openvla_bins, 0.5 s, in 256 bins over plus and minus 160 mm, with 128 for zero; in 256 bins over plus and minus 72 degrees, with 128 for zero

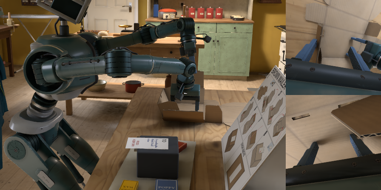R 168 66 1540, 5 81 58, -99 -4 14, 80. L 220 -99 1649, 16 99 -5, -14 -3 -99, 80. Base. Camera 500, 1 -96 -27

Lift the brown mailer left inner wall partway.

128 128 128 128 128 128 187 184 171 162 147 128 137 185 128 128 128
